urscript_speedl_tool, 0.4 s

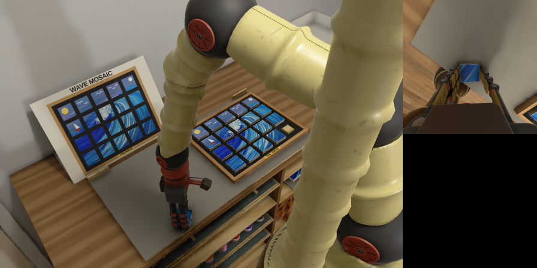R -101 903 569, 0 100 0, 14 0 99, 50. Base. Camera 940, -3 70 71, 100 5 0

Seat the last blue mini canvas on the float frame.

speedl(in_tool([-0.007, 0.004, -0.068, 0.00, 0.00, 0.00]), a=5)
rq_move(167)
set_base([0.000, 0.000, 0.000])
